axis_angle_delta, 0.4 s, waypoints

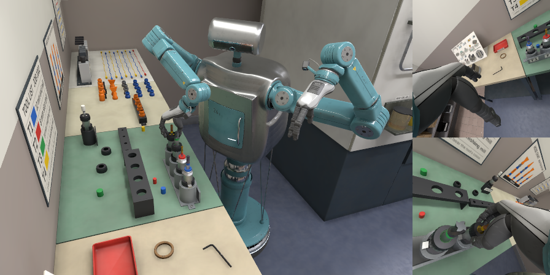R 417 -59 987, 0 1 -100, 27 -96 -1, 34, tips 15 22 124, 24 71 125, 6 72 125. L 339 412 1181, 0 0 -100, -100 0 0, 96, tips 15 12 123, 21 -106 124, 4 -106 125. Base. Camera 1114 686 1604, -66 -54 -52, -65 76 4

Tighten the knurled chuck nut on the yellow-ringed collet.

right position: 0.0 0.0 0.0; rotation: -0.02 -0.02 -1.00 15.3; gripper: 1.9; thumb: 0.2 1.9 -0.5; index: -0.1 -0.9 -0.2; middle: 0.0 -0.8 -0.3
left position: 0.0 0.0 0.0; rotation: -0.90 -0.37 -0.23 0.1
base: 0.0 0.0 0.0
